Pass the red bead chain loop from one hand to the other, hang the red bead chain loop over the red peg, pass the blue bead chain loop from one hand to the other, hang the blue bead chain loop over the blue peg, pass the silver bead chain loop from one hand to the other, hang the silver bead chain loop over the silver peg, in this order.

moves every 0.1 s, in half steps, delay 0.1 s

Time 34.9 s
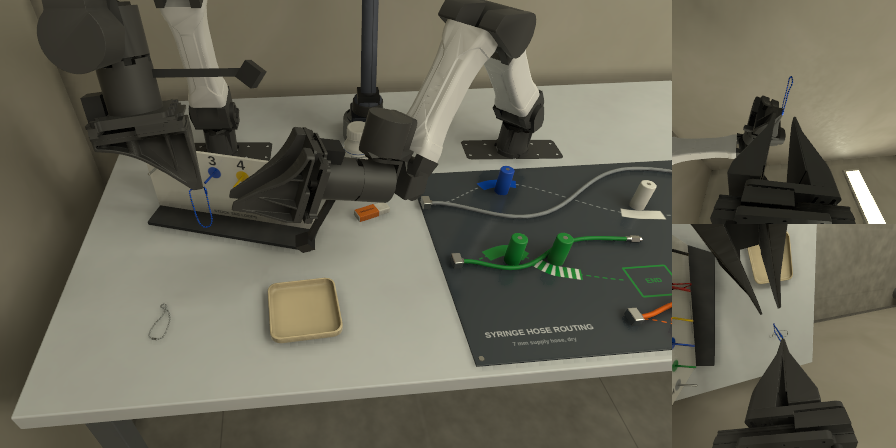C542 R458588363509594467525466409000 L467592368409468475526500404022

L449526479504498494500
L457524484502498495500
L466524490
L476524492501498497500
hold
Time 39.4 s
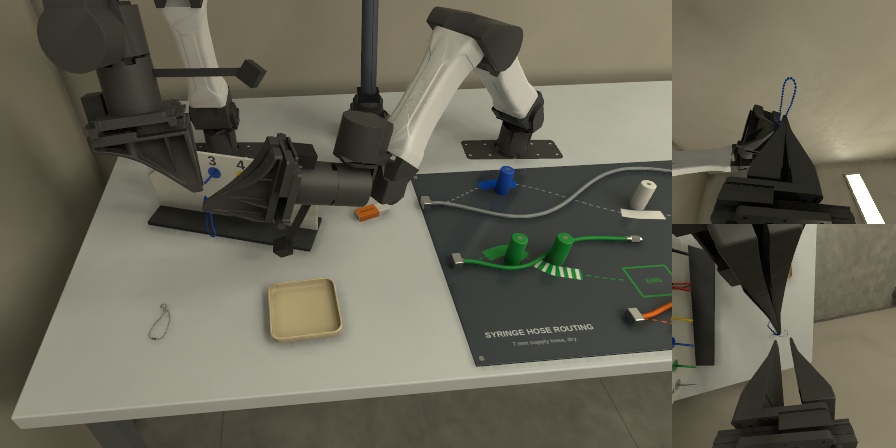C542 R458588363509594467525466410016 L459592366408469475526500403000

R496508463495504498500 L491476514488506492500
R487520439496508500500 L489480521483510483500
R480534416496512501500 L486486529480514476500
R478542399496512501500 L484488536477516468500
R474544401496514501500 L484484541473518463500
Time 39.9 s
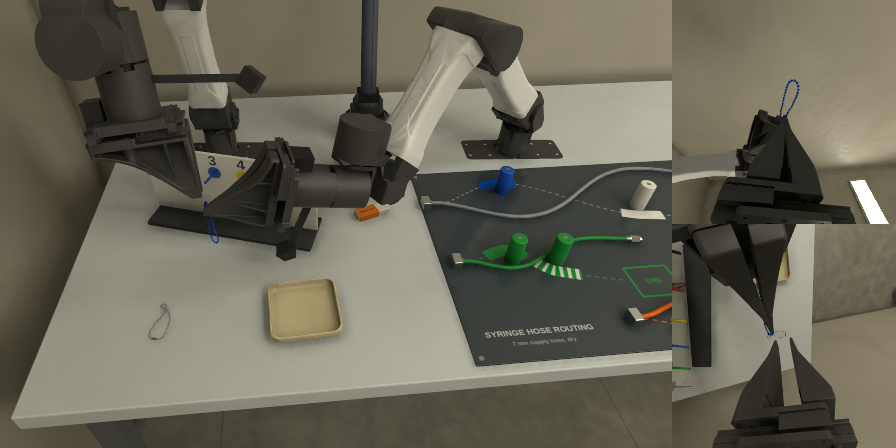C542 R457589359509594467524466409016 L458595366406474477524497403000

R476534417 L483480545470520462500
R480522437496510501500 L481480546469522460500
R484510455 L483482545469522460500
R488502468 L486486546471522458500
L488490547472520457500
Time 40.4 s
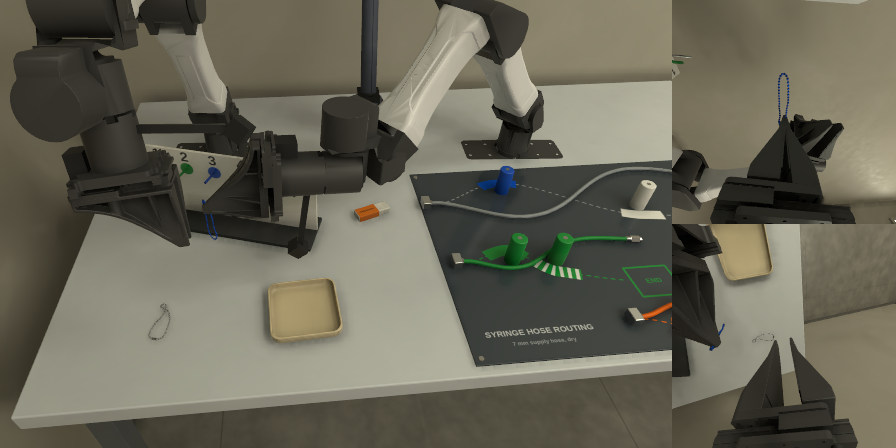C542 R455596348508594467521466408016 L456597371401493487514483403000

L490492547472520457500
R490504485499506503500 L493494543472518457500
L496500538472516455500
L499530537476516449500
R490504485 L501556536479516446500
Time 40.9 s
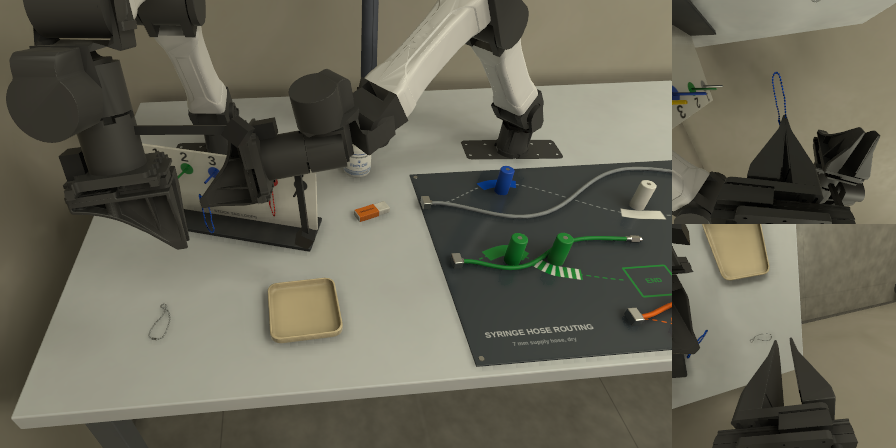C542 R455596347507594466521466408016 L453600377401515496499469405000

L501560536480516443500
L501562536480518443500
L501566536480518443500
L505572539481518441500
L507572540481518441500
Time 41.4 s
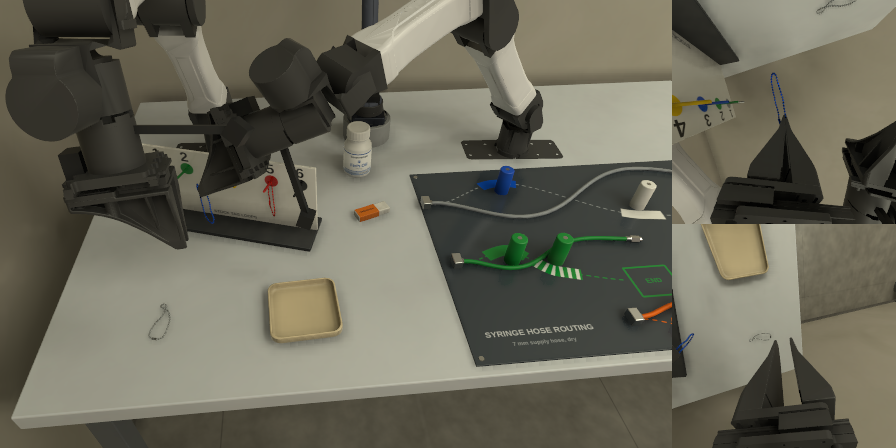C542 R455595346507594466520465408016 L450601383407537501483459410000

L506564543482518443500
L501552540480516450500
L494542541481514458500
L490538536486512469500
L486532531489508477500
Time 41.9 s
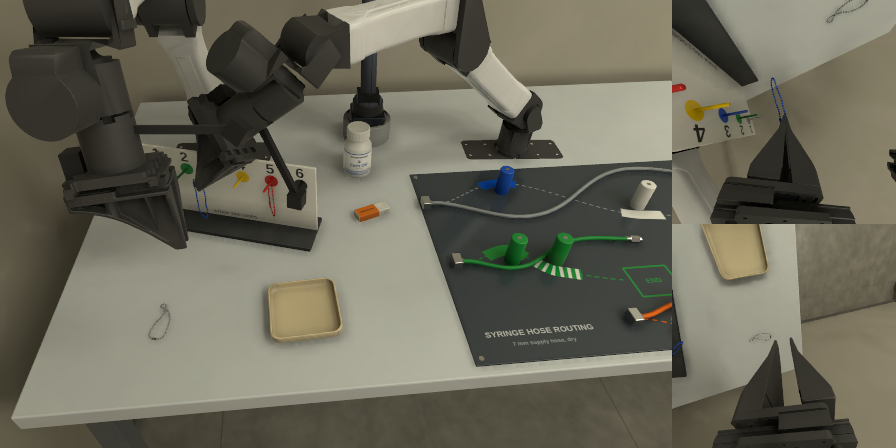C542 R455595346507594466520465408016 L447603389418557503465455418000

L487532522493506483500
L491528514496504489500
L497528508
L500524504
hold
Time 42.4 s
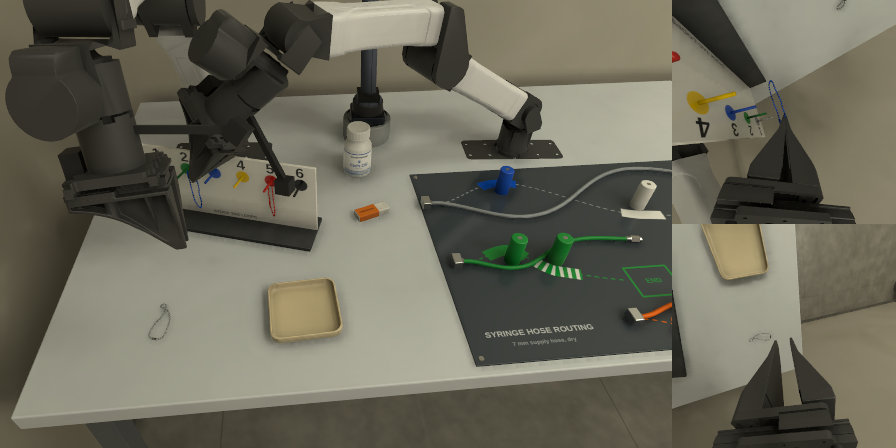C542 R455595346507594466520465408016 L444604393421562504459453421000

hold
hold
hold
hold
hold
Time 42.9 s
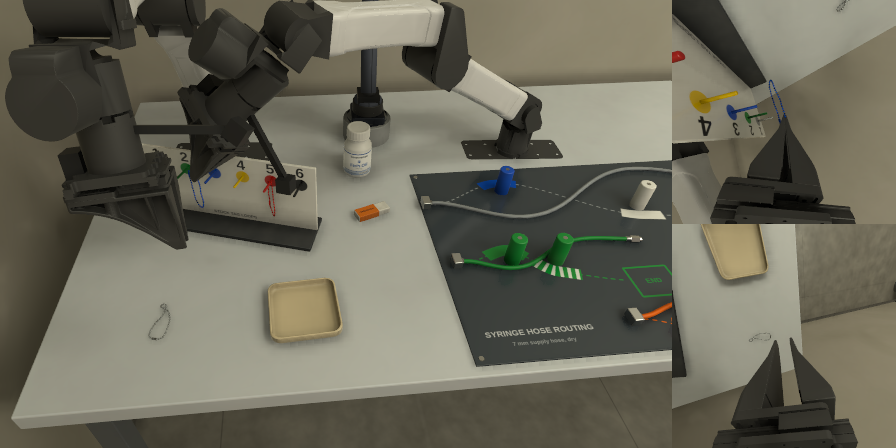C542 R455595346507594466520465408016 L444604393422562504459454421000

hold
hold
hold
L493490503495498504500
L490460506495496510500
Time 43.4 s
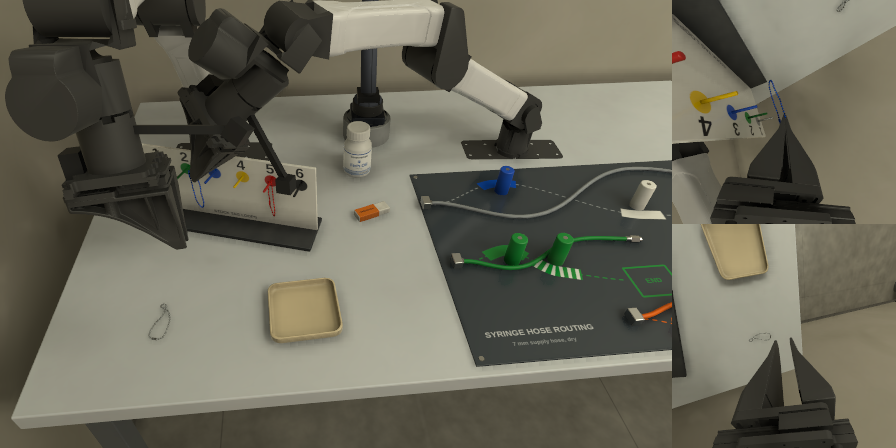C542 R455595346507594466520465408016 L444604393422562504459454421000

L486452514492496514500
L486446525493496516500
L492436533
L499428537
L506436536493496516500
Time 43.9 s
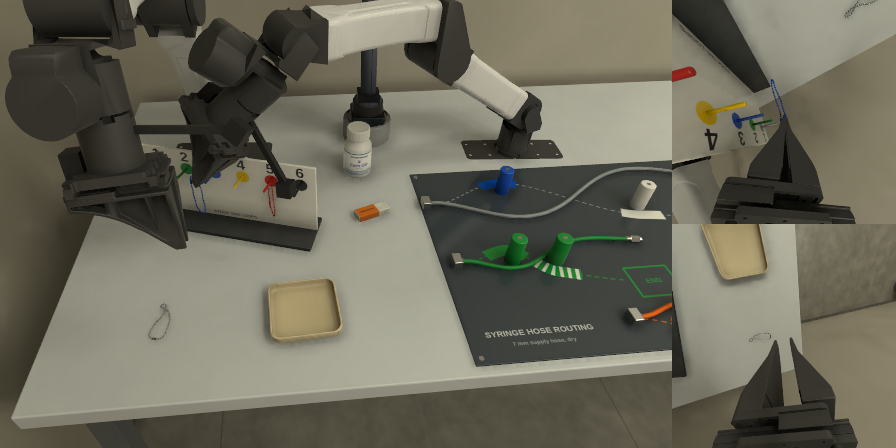C542 R455595346507594466520465408016 L444606396422563503459454421000

L511448534494496513500
L511464532497496510500
L509474533498496507500
L505478530
L503476525498498505500
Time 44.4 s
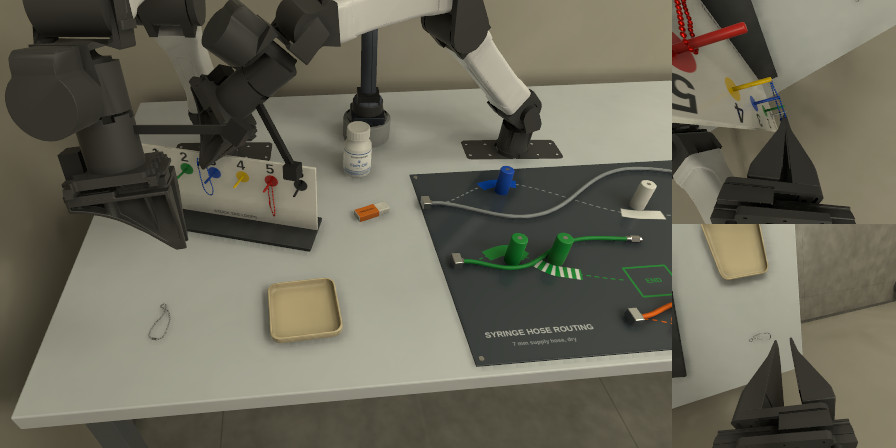C542 R455595346507594466520465408016 L446603402421561503460452422000

L500470517
hold
hold
hold
hold
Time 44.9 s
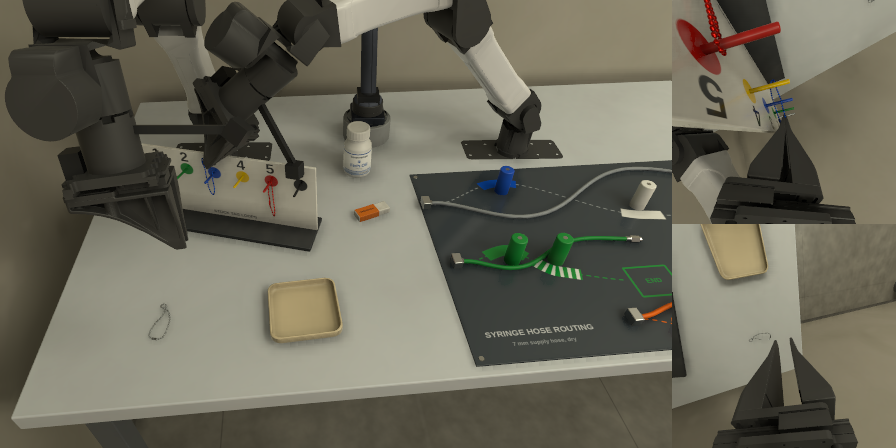C542 R455595346507594466520465408016 L446605405422562504459453421000

hold
hold
hold
hold
hold
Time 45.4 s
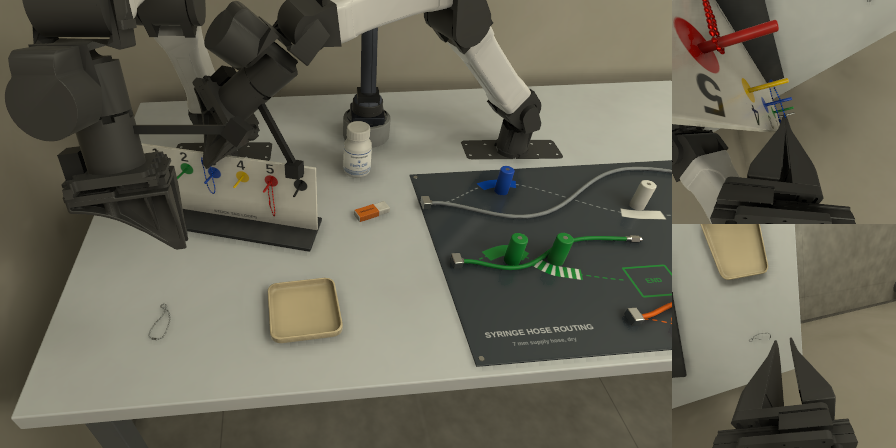C542 R455595346507594466520465408016 L446605405422562503460453421000

hold
L500464504498498507512
hold
hold
L503468507
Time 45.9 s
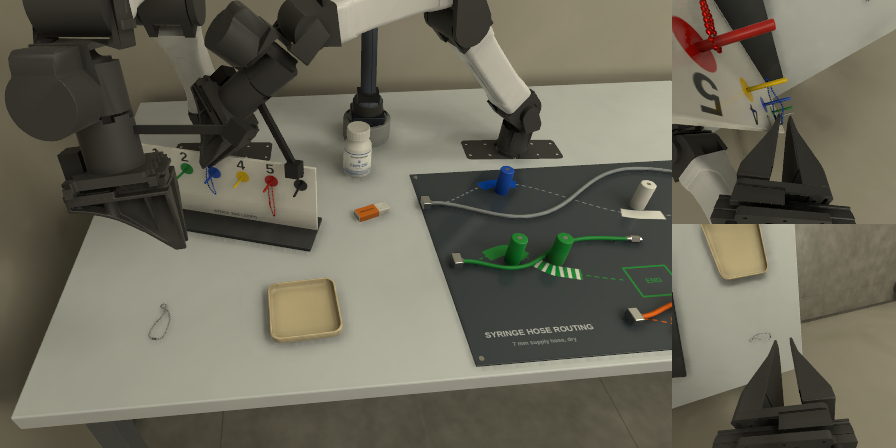C542 R455595346507594466520465408016 L446605404421561503460452422012

hold
hold
hold
hold
hold
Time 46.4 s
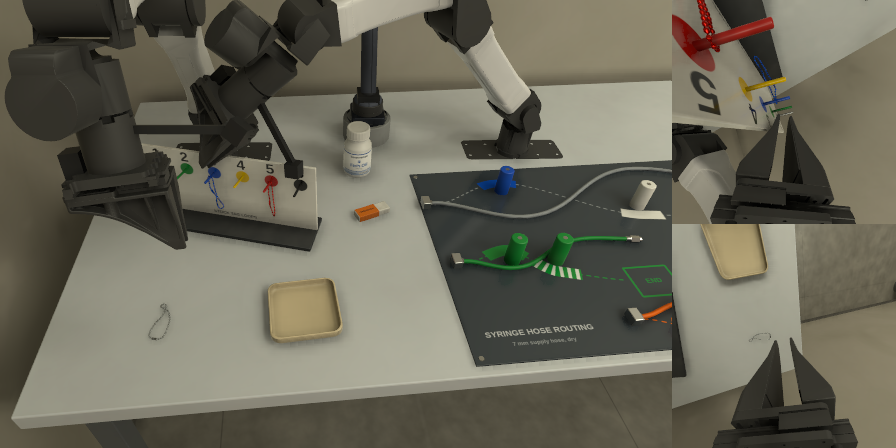C542 R455595346507594466520465408016 L446605404421561503460452422012

hold
hold
hold
hold
hold
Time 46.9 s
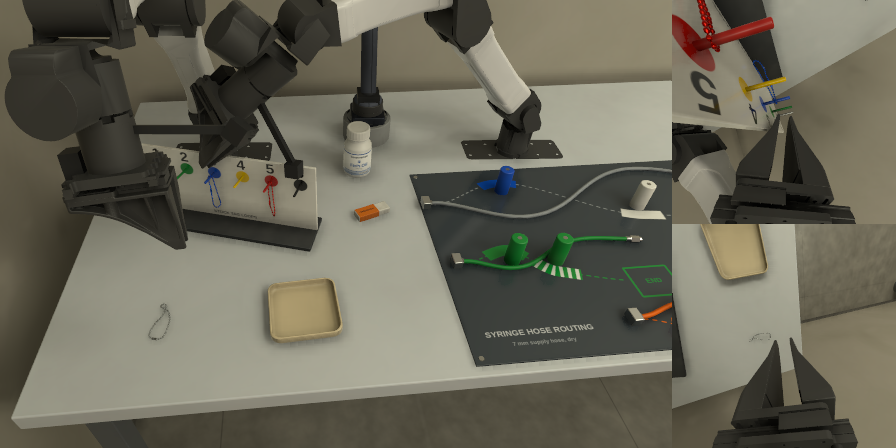C542 R455595346507594466520465408016 L446605404421561503460452422012

hold
hold
hold
hold
hold
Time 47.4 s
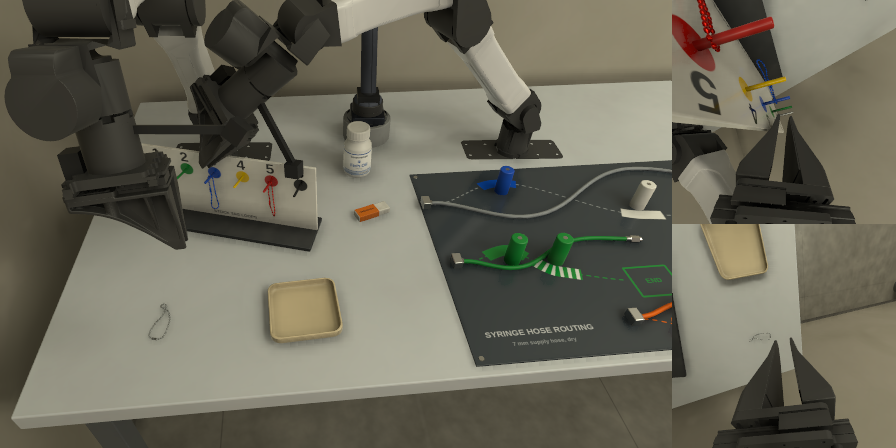C542 R455595346507594466520465408016 L446605405421561503460452422012

hold
hold
hold
hold
hold
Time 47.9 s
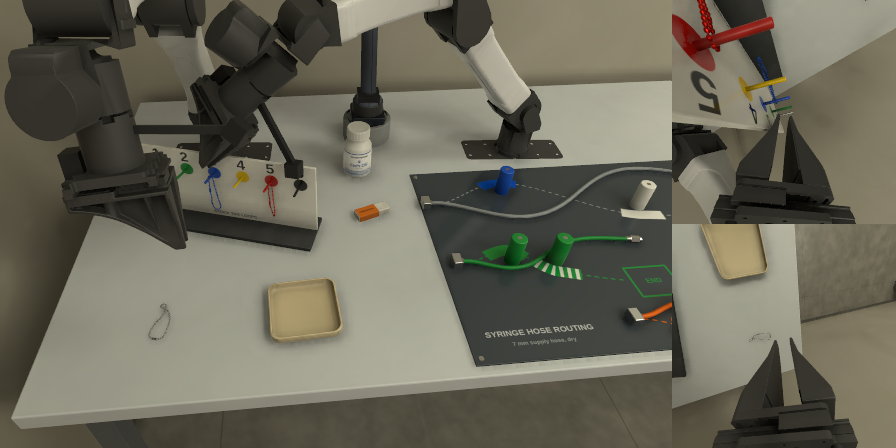C542 R455595346507594466520465408016 L446605405421561503460452422012

hold
hold
hold
hold
hold
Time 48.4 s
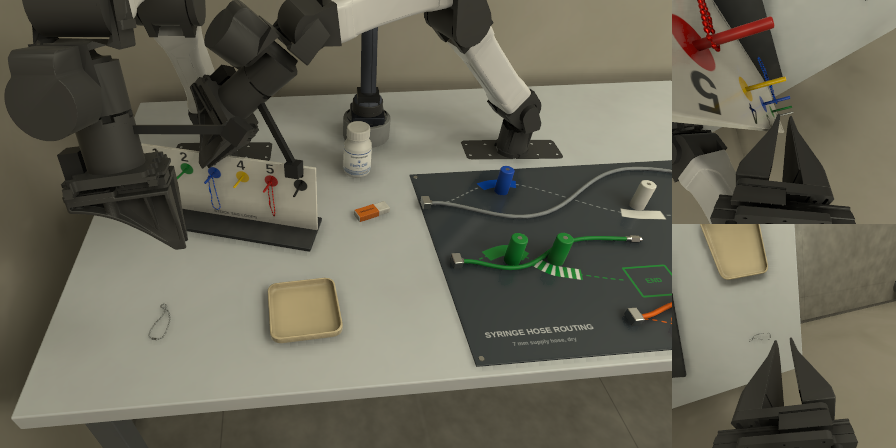C542 R455595346507594466520465408016 L446605405421561503460452422012

hold
hold
hold
hold
hold
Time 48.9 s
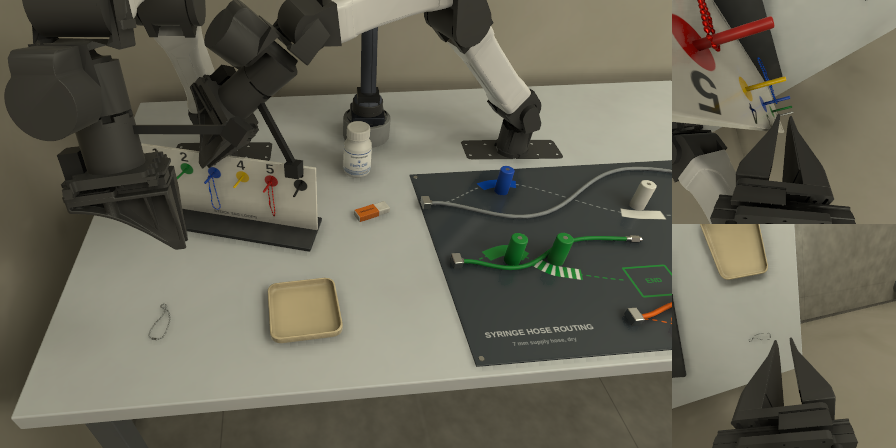C542 R455595346507594466520465408016 L446605405421561503460452422012

hold
hold
hold
R489512489501504502504 L505492502501502497500
R487520490503504503500 L507512495505506492500
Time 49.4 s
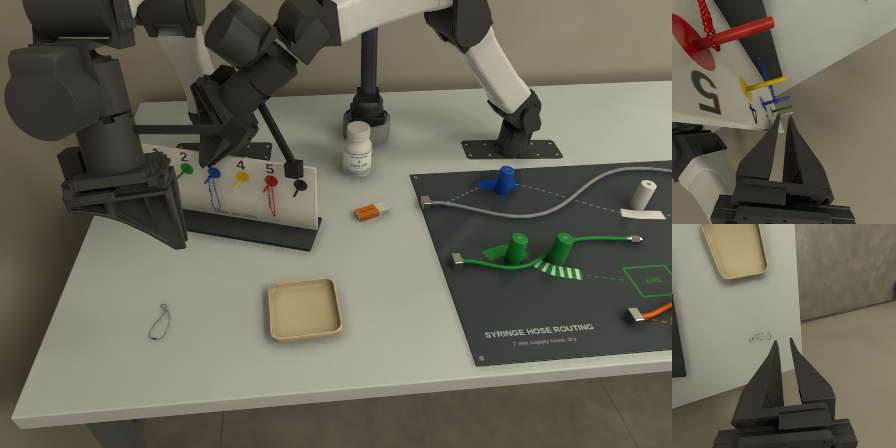C542 R455595346507594466520465408016 L446605405421561503460452422012

R486526492506502504500 L509506484505504492500
R483532496508500505500 L509490469507500495500
R480538499510498505500 L523466448509482501500
R479540502511498506500 L546446431513462506500
R476542505513498506500 L567444431521446511500
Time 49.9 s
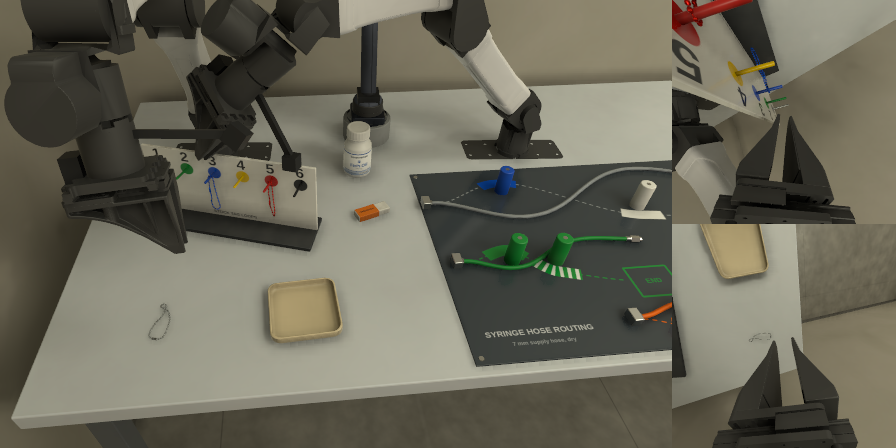C542 R454597346507594467520467408020 L446600402421561503461452421012

R477544507515500505500 L584446441525434516500
R476550509517500506500 L603450462527430515500
R475554508517500506500 L608452475527430515500
R472550505517500506500 L607458477527430515500
R470546499 L609472477528430512500
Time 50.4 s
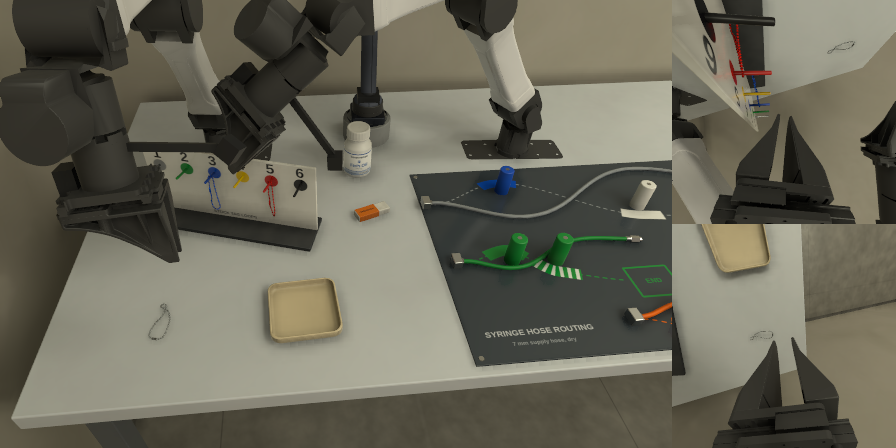C542 R452600346505595470520470407020 L462600394423562488486465407012

R467546498516500507500 L613488475531430509500
R464546497514500508500 L617498476533430507500
R464544497514500508500 L624502482533430502500
R464546497514498508500 L629506490534432500500
R464548497514498508500 L629504495534432500500
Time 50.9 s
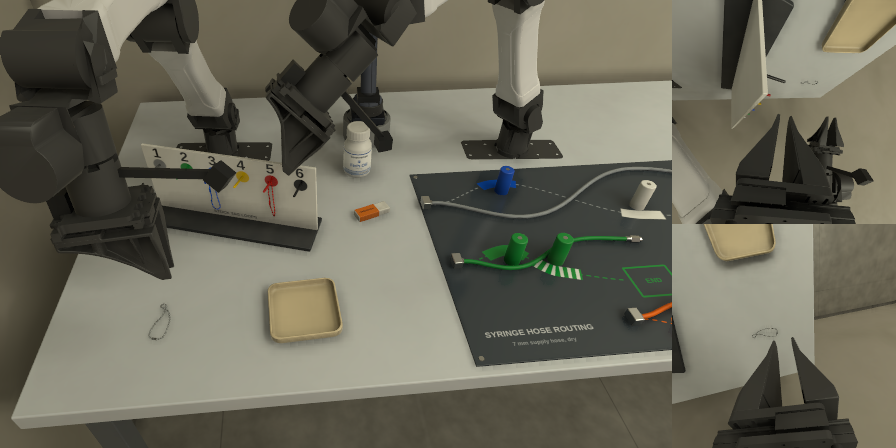C542 R448607345503597477520477405020 L481600392429565472521482404012

R466550494514500508500 L628504497536432499500
R466554496516500507500 L626508498535432497500
R466552496515500505500 L624510499535432497500
R467552493513500506500 L625514501535432497500
R467552493 L626514503535432497500
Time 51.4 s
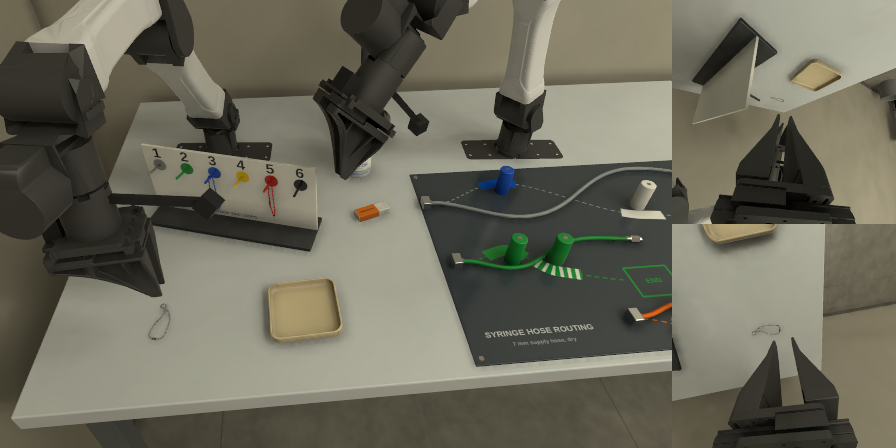C542 R443615345501599483519483403020 L501601390441571461553498415012

R469552491509500507500 L627512502535432497500
R470552488 L626508503535432497500
R471560492508498505500 L624508503535432497500
R474568495510498505500 L623508506533434498500
R475568497510498505500 L619500503532434500500
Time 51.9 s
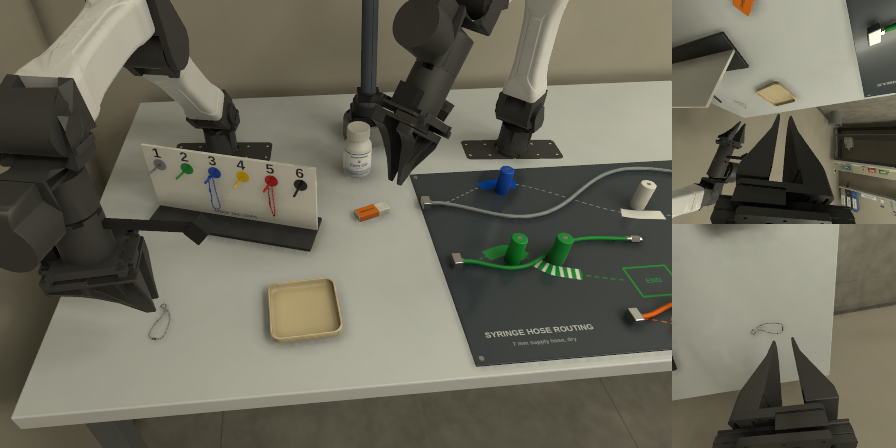C542 R440622344500599489519489402020 L520602388456578456579511440012

R478566500510500505500 L616492500530434501500
R483562500 L613496499532436500500
R484556502508498505500 L611502499534436500500
R486554503508498503500 L607504499535438501500
R486550503508498503500 L600500497535440501500
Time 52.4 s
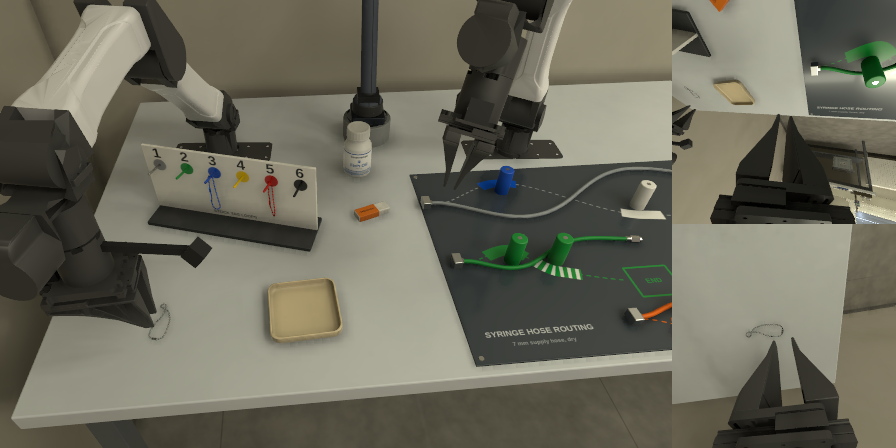C542 R438628344499600492518493402020 L540604386472586458595519474012

R487548505510498503500 L587496492529446504500
R486544508 L574496486525454503500
L552500486519466503500
L535502486514476503500
R489528504 L518502491
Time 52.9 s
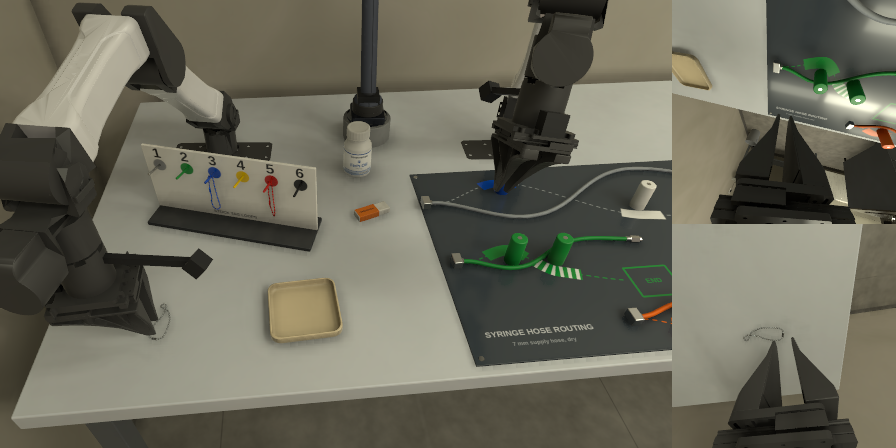C542 R438632344499600494519495402020 L557603383483591463598520506012

L506498493
hold
hold
R492524507510502505500
R495524510513504506500
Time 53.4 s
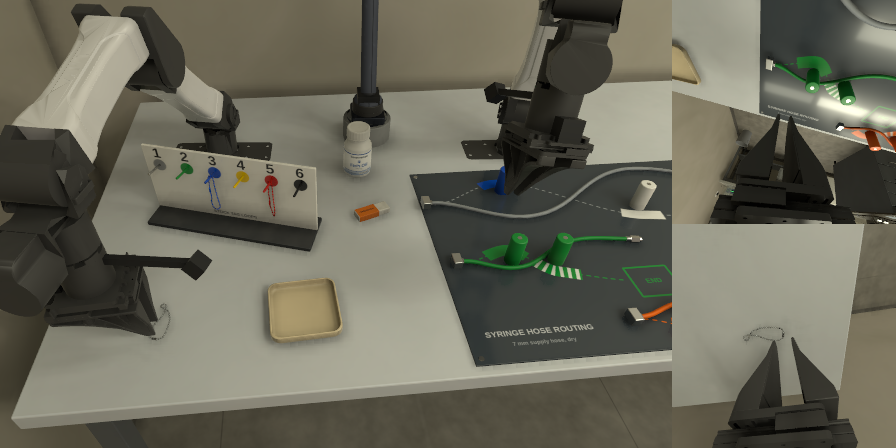C542 R437632344499600495518495402020 L559604382485592465597520511012

R495528510517504506500
R496530506520504507500
R496528500
R498526494513504506500
R500524500
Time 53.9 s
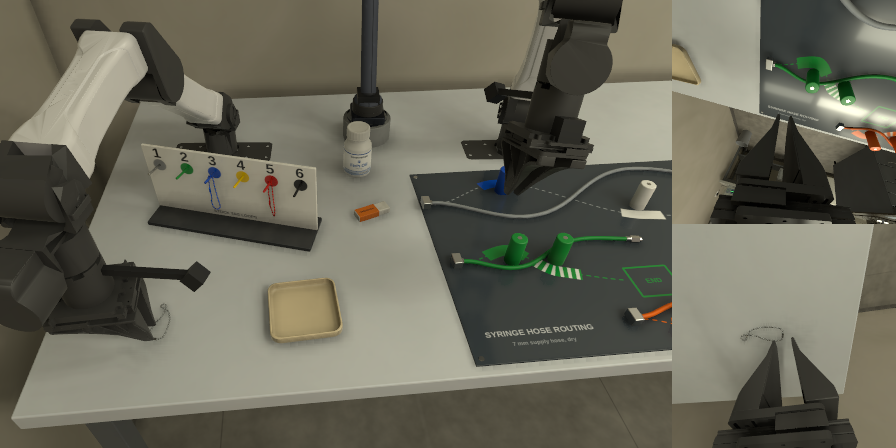C542 R437635343497600500518501402020 L559604382485592465597520511012

hold
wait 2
R500496496499502503500
R500484489493502505500
R503480490
R506482493
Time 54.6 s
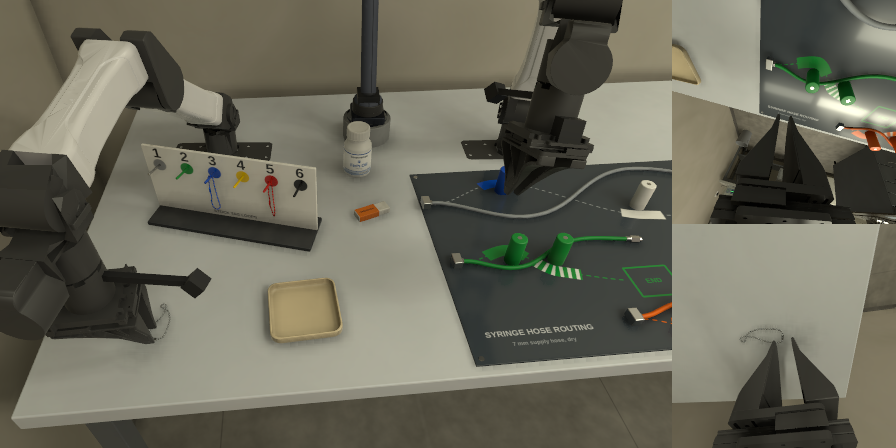C542 R437636343496600502518503402020 L559604382485592465597520511012

R507482495
R507482497
hold
R504482499
hold
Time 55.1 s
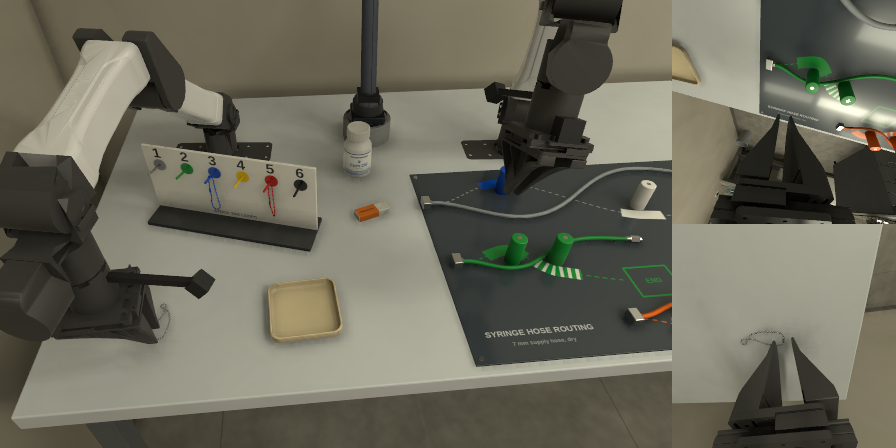C542 R438636344496600502518503402020 L559604382485592465597520511012

hold
R503478490490502502500
R506480487489502500500
R508482486489502498500
R508486488
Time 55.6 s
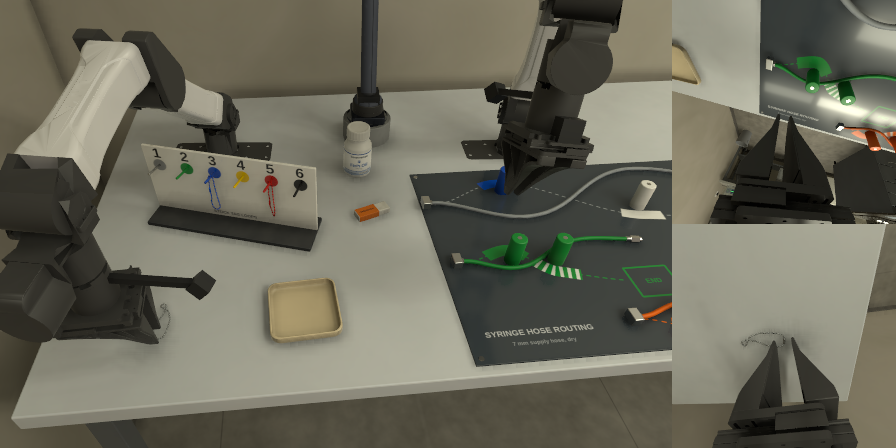C542 R438637344496600502517503402020 L559604382485592465597520511012

R510498492490502497500
R509510496495502498500
R508516499497502497500
R508520499499502496500
R509524501501502497500
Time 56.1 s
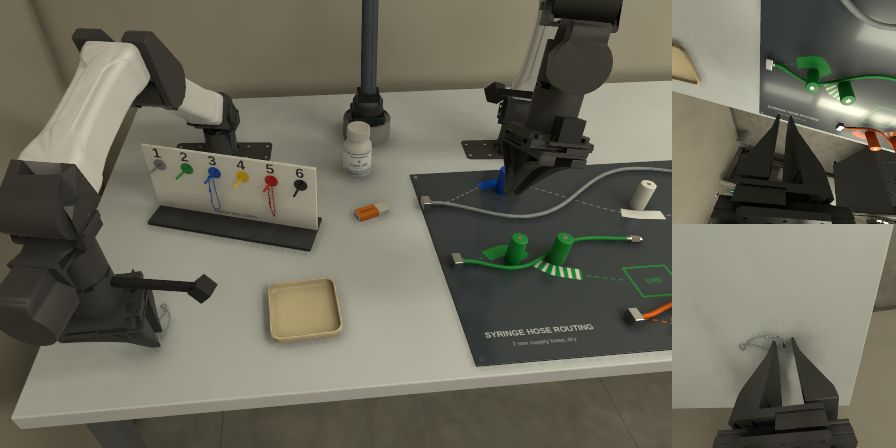C542 R438639344496600502517503402020 L559604382485592465597520511012

R510528503
R510528505503502497500
hold
hold
R510526503503502497480
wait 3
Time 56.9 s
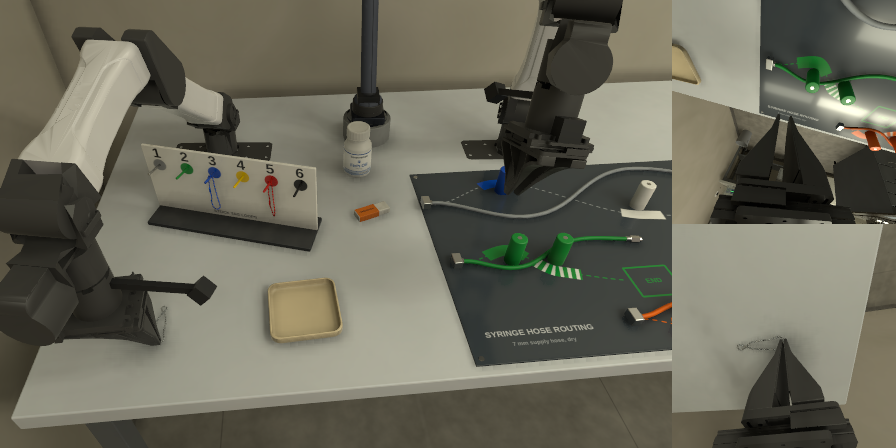C542 R438639343497600500517500401003 L559604382485592465597520511012

R508526516
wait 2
R507492523507496497500 L504500500507482502500
R507460529505490496500 L508502503513464499500
R506424538502484495500 L511502506520444501500
R507392546500478494500 L511502506526424501500
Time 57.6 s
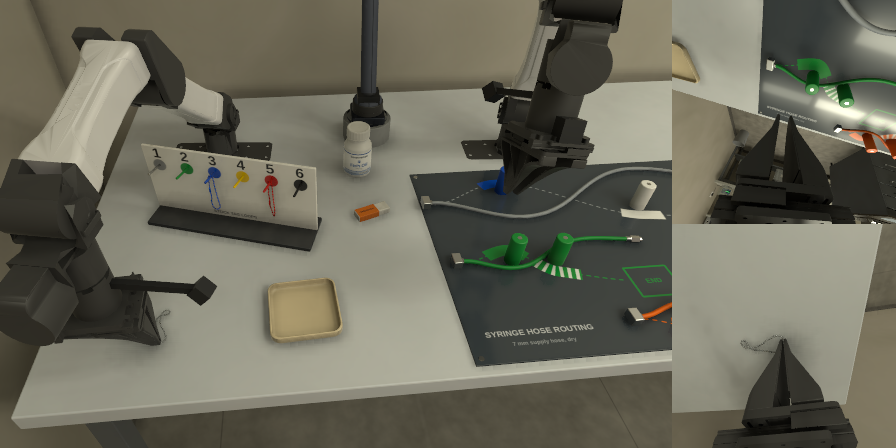C542 R438639343497600500518501402002 L559604383486593466596521517012

R508358548495474493500 L511502506530412501500
R510338548490472495500 L510502505532404500500
R520336541483466496500 L510502505535400501500
R537350535479460495500 L508502505535398501500
R568390531476452494500 L506500504536400503500
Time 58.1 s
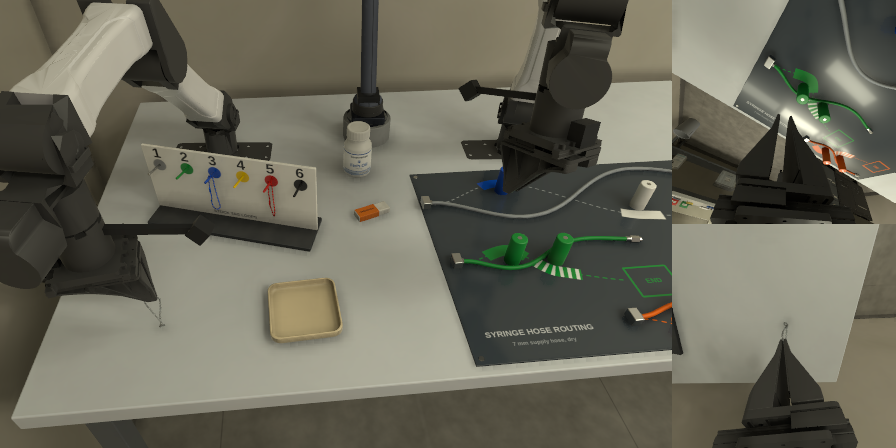C542 R439621350498600498530499405002 L560604383496597477580517558012

R603432526474444495500 L501500504534404506500
R635468531476436494500 L500500500533410507500
R652494537480434493500 L499500496528422506500
R653504535480434493500 L498500494522440506500
R647504531477436492500 L497498493515458505500
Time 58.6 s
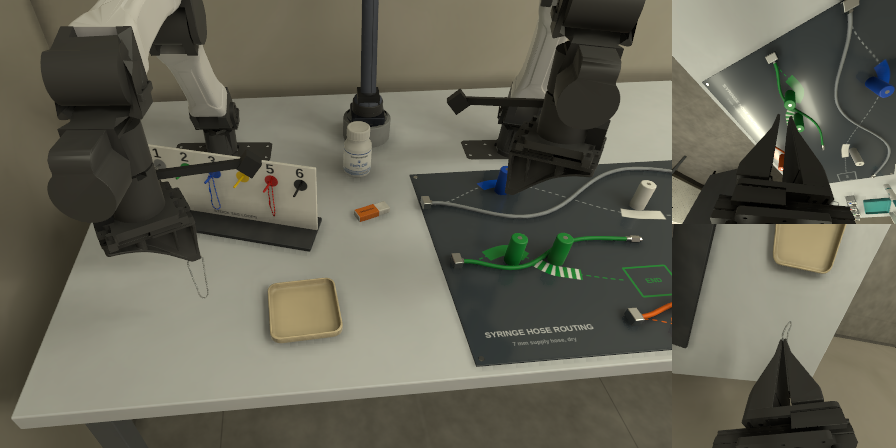C542 R457612357501599489557490418002 L560604383501600492544507590012

R645498531477436492500 L497498493
R645496536477436492500 L499498492505486502500
R646510539484436493500
R646528544489436494500
R649526541489438494500
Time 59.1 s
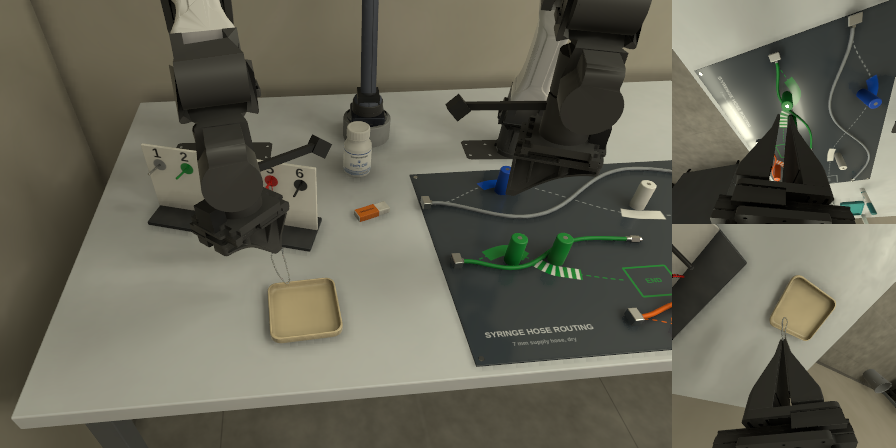C542 R483616365508598485582484445002 L560604382501600496533504594012

R648518532484442493500
R639522521485450495500
R628534508489460498500
R615546492491474499500
R603552479493488498500
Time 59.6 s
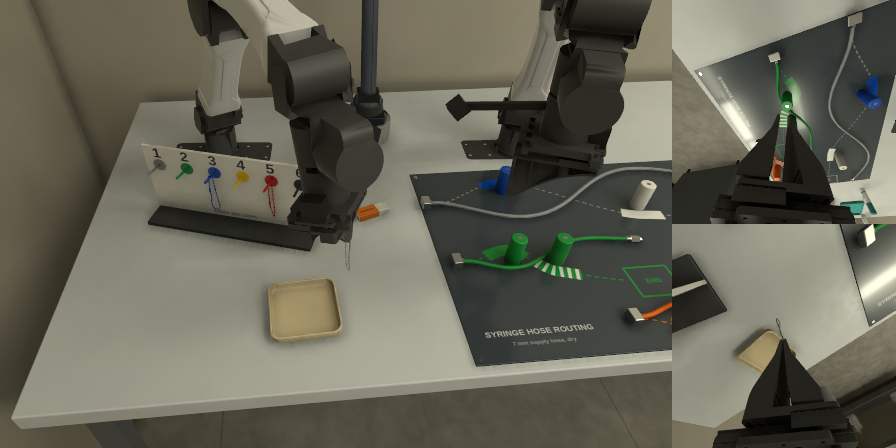C542 R507619373515597482594480473002 L560604382501600496533504594012

R589558476
R580562473
R571562472
R567562474
R561560476496504500500
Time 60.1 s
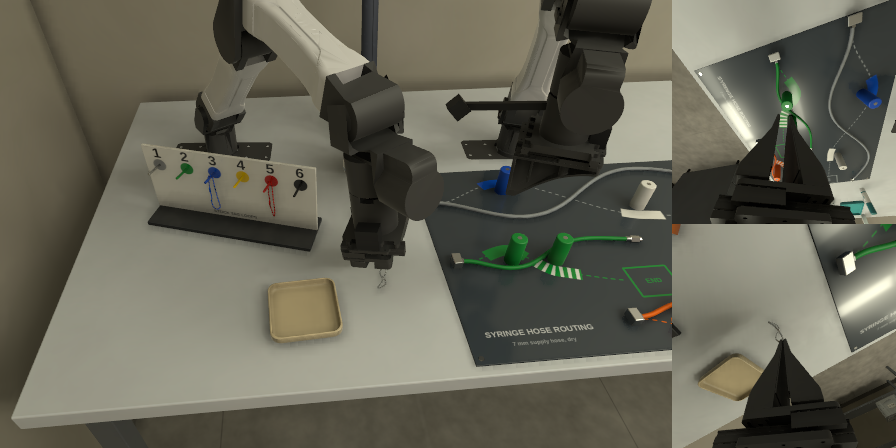C542 R522628371517597482596480479002 L560604382501600496533504594012

R556558478
R550554478
R542550481496504501500
R532542483
R525534486498502501500
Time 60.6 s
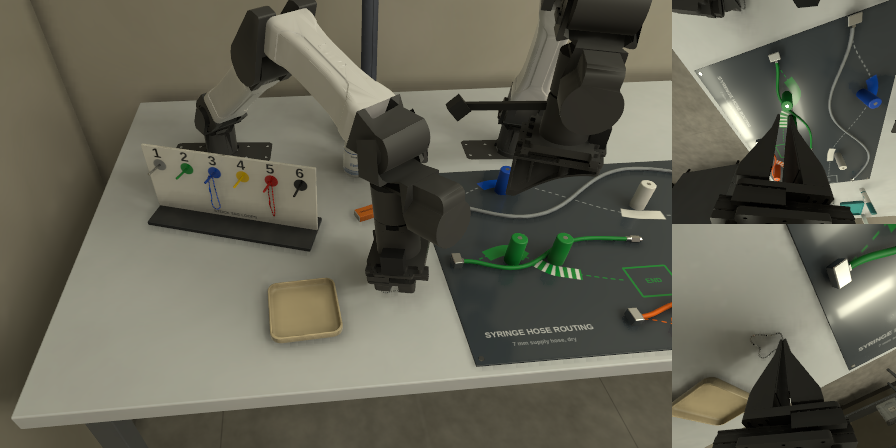C542 R529637370516597483596480479002 L560604382501600496533504594012

hold
R513520490498502501500
hold
hold
R509520494498502501510
hold
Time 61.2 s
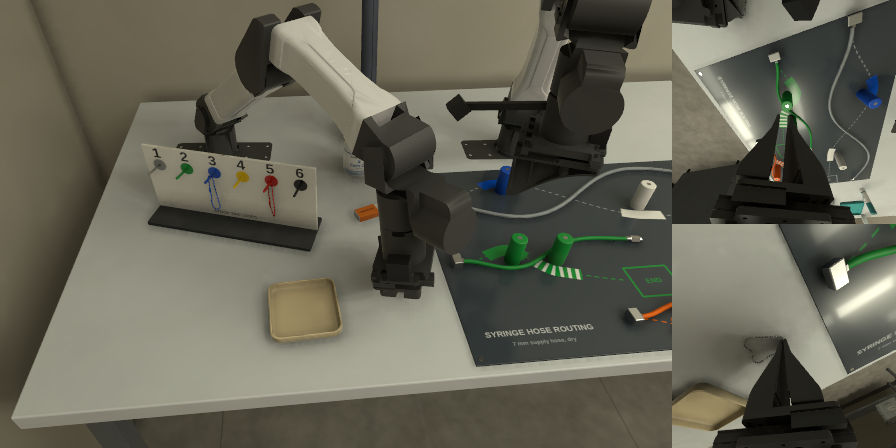C542 R531638369517597482596480479002 L560604382501600496533504594012

hold
R503522497
hold
hold
hold
